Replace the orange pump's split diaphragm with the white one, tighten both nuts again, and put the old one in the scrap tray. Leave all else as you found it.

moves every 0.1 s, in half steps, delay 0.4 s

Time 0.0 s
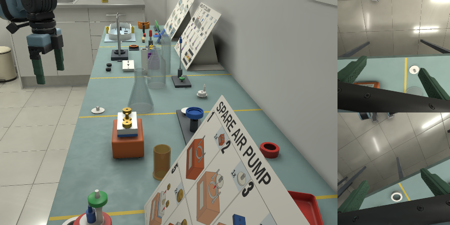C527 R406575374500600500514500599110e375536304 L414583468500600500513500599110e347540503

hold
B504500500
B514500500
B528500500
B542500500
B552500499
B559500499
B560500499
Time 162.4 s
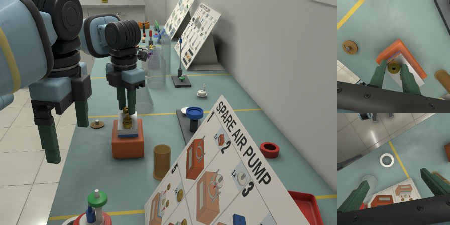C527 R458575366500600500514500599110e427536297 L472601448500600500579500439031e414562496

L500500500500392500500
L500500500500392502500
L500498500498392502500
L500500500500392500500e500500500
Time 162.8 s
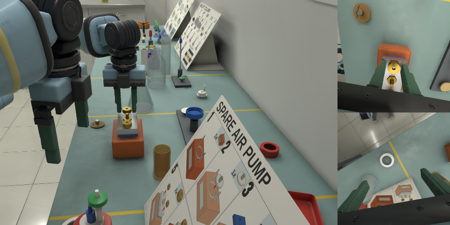C527 R458575366500600500514500599110e427536297 L472601448500600500599500514031e414561496

L500500500500392500500
L500500500500394500500
L500498500500392500500e500500500
L500500500498392502500
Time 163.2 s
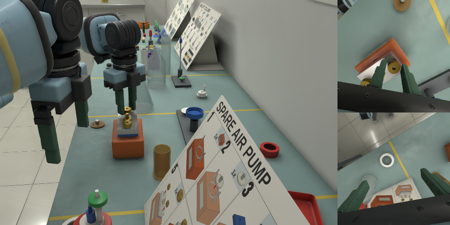C527 R458576366500600500514500599110e427536297 L472601448500600500549500587031e414561496

L500502500498392502500
L500500500500392500500
L500498500500394500500e500500500
L500500500500392500500
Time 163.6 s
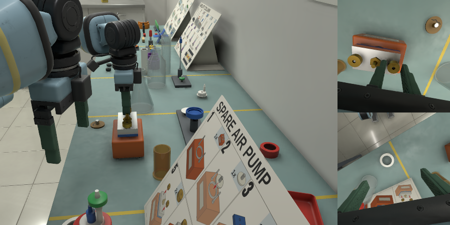C527 R458575366500600500514500599110e427536297 L472601448500600500471500596031e414561496

L500502500500392500500
L500500500500396500500
L500498500500428500500
hold
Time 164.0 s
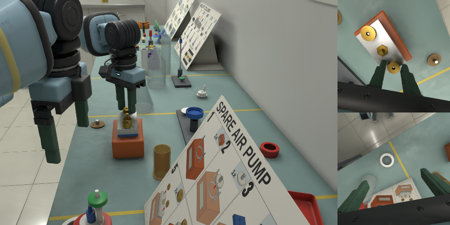C527 R458575366500600500514500599110e427536297 L472601448500600500416500554031e414560496

hold
L500500500498500500500
hold
L500500500500500500469
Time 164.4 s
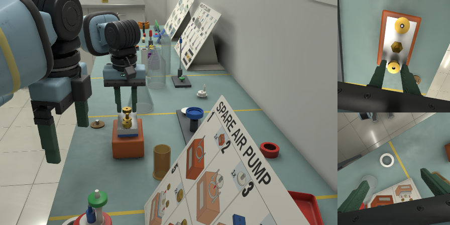C527 R458575366500600500514500599110e427536297 L472601448500600500401500486031e413559496

hold
hold
hold
L500500500500504500500
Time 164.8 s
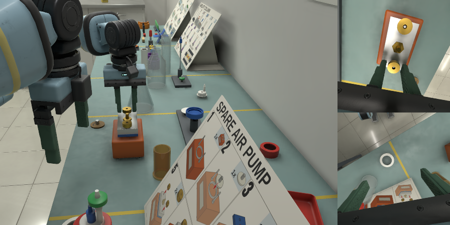C527 R458575366500600500514500599110e427536297 L472601448500600499401500485031e413559496

L500502500500536500500e502506500
L500502500500578500500
L500502500500602500500
L500502500500608500500e502504500
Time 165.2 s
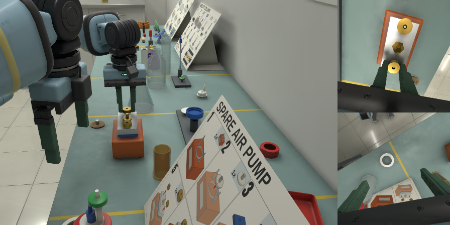C527 R458575366500600500514500599110e427536297 L472601448500600500401500486023e413559496

L500502500500608498500
L500502500500608498500
L500502500500608498500e502506500
L500502500500608498500
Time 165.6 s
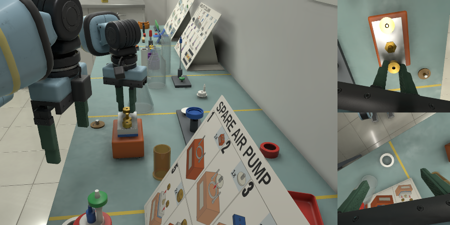C527 R458575366500600500514500599110e427536297 L472601448500600500409500542023e414560496

L500502500500606498500
L500502500500608498500e500508502
L500502500500608498500
L500502500500608500500
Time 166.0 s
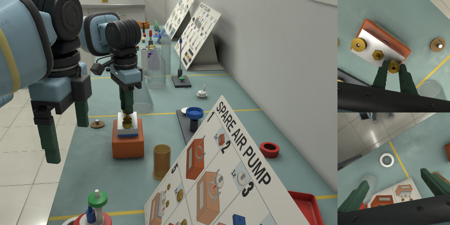C527 R458575366500600500514500599110e427536297 L472601448500600500459500591023e414560496

L500502500502608500500
L500500500502606498500e502506500
L500500500500608498500
L500500500500608498500
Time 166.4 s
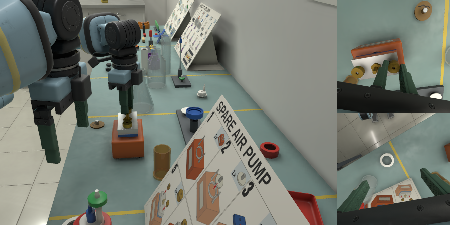C527 R458575366500600500514500599110e427536297 L472601448500600500537500593023e414561496

L500502500500608498500
L500502500500608498500e502508500
L500502500500608498500
L500500500500608498500
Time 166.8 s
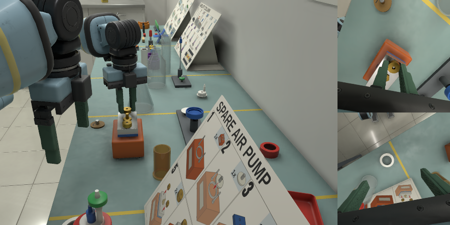C527 R458576366500600500514500599110e427536297 L472601448500600500593500538023e414562496

L500500500500608498500
L500500500500608498500
L500502500500608498500e500508502
L500502500500606498500
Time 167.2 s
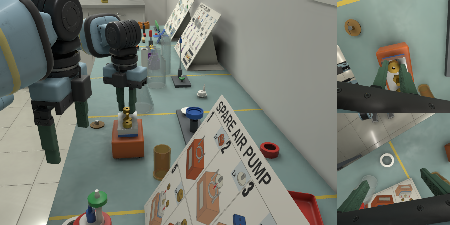C527 R458576366500600500514500599110e427536297 L472601448499600500591500459023e415563496

L500502500500606498500
L500500500500604498500
L500500500500572500500
L500500500500528500500
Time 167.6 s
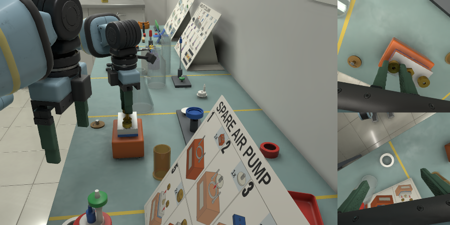C527 R458575366500600500514500599110e427536297 L472601448499600500534500406023e415563496

hold
hold
L500500500500500500510
L500500500500500500508
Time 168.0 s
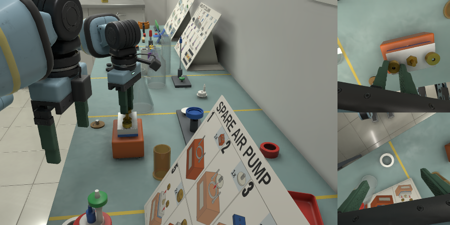C527 R458575366500600500514500599110e427536297 L472601448500600500466500406023e415563496

hold
hold
L500500500500484500500e500510502
L500500500498442500500
